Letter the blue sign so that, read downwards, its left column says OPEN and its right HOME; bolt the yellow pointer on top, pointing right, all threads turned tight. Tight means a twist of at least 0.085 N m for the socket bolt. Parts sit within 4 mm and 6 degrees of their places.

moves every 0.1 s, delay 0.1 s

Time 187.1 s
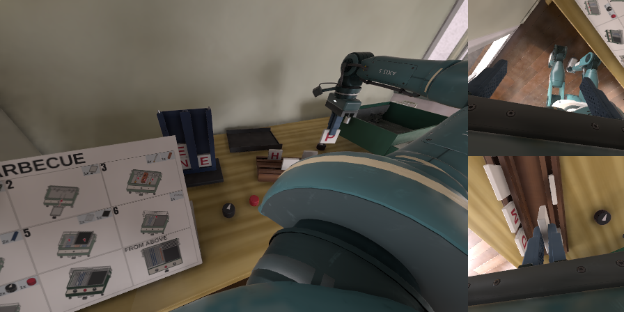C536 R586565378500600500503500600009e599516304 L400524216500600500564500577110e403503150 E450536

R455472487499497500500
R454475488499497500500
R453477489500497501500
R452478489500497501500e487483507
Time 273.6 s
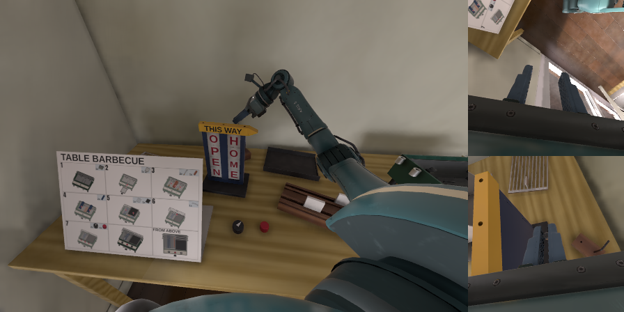C537 R501563395429569514519500598009e569565331 L402523252500600500534500406040e384500187 E471537

R499461468500489500500
R500470471500491500500
R500481475499493500500
R500494484499495501500
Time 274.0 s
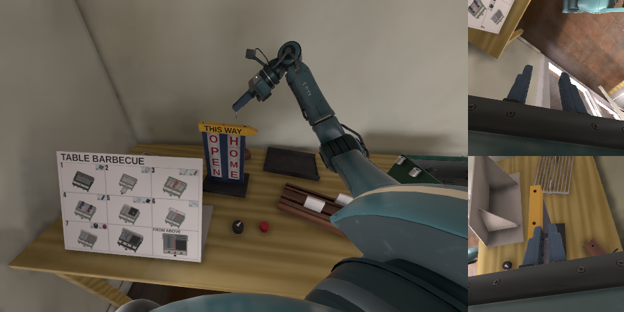C537 R500546381427569503504499600009e569559332 L402523252500600500534500406040e384500187 E471537

R499504492500497501500
R500506497500498500500
hold
hold
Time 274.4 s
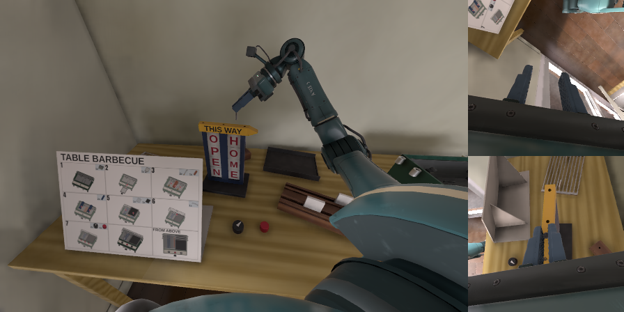C537 R500546376427568499498500600009e570560332 L402523252500600500534500406040e384500187 E471537

hold
R493501500
R486501500
R480500500
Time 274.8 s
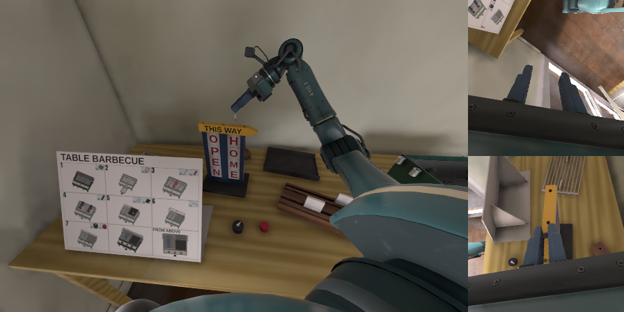C537 R498546376427569498498500600009e569560332 L402523252500600500534500406040e384500187 E471537

R477500501
R481502501
R488504500
R495503500
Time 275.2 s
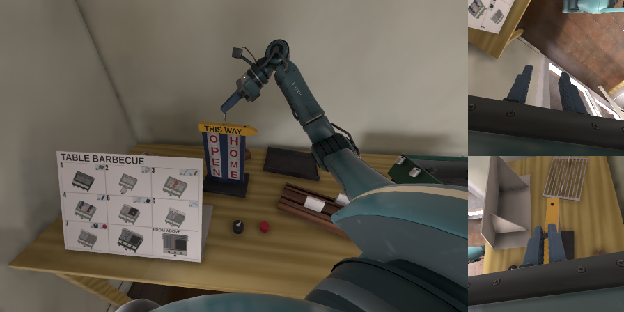C537 R490547377427569498498500600009e564560334 L402523252500600500534500406040e384500187 E471537

hold
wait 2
R500502500
R500503500
R500504500
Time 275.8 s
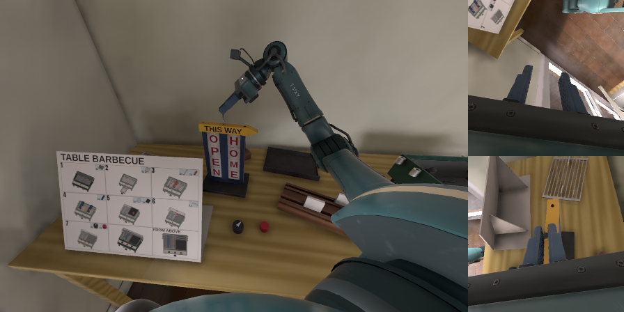C537 R489547377427568498498500600009e563560334 L402523252500600500534500406040e384500187 E471537

R500505500
R500505500
R500505500
R501505500
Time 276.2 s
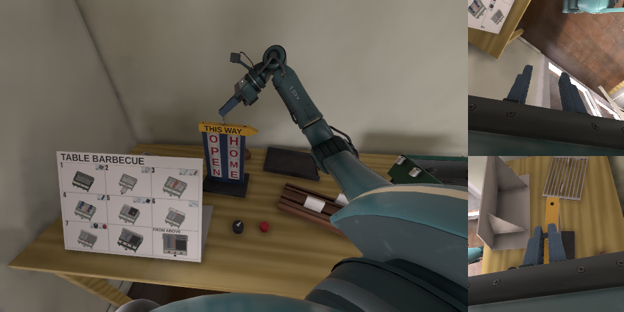C537 R489549377427568498498500600009e564561333 L402523252500600500534500406040e384500187 E471537

R501505500
R500505500
R499505500
R500505500
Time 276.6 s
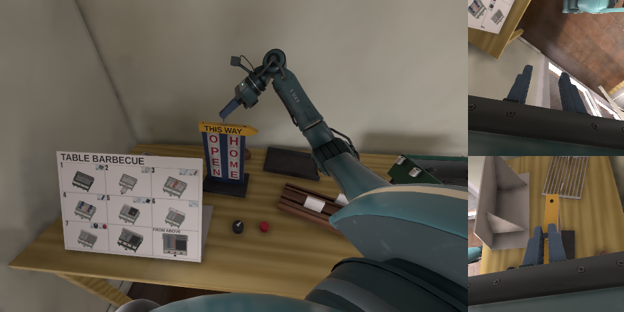C537 R489552377427568498498500600009e565563333 L402523252500600500534500406040e384500187 E471537

R500505500
R500505500e499506498
R500506500
R500506500
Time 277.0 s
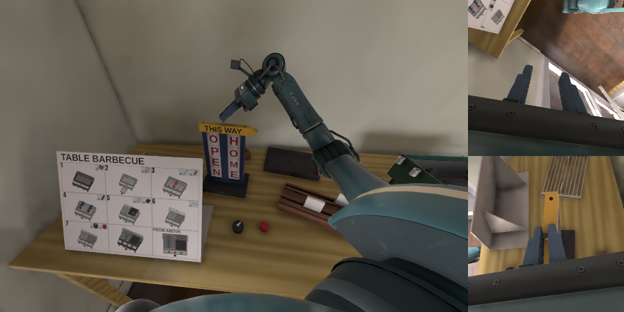C537 R489554377427568499498500600009e565564332 L402523252500600500534500406040e384500187 E471537

R500504500
R500504500
R500505500
R500506500
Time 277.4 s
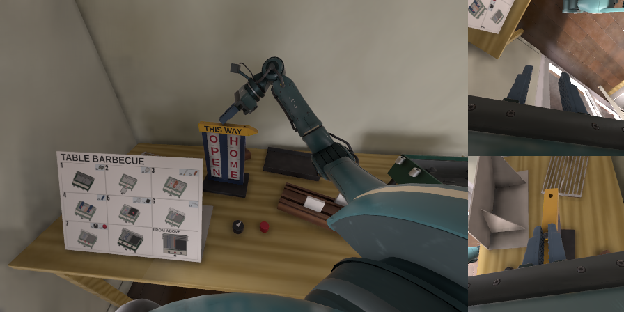C537 R489556377427569498498500600009e565566332 L402523252500600500534500406040e384500187 E471537

R500505500
R500498500
hold
hold
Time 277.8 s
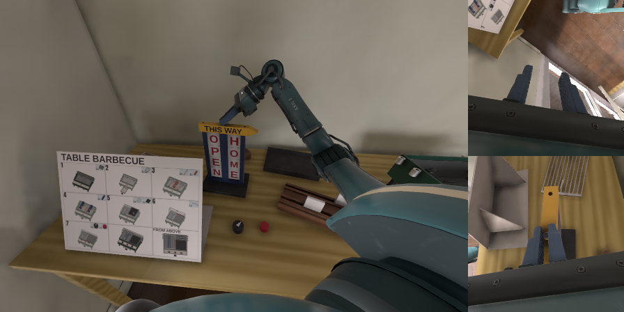C537 R489557377427569498498500600009e566566331 L402523252500600500534500406040e384501187 E471537

hold
R500500500
hold
R501500500500500500512
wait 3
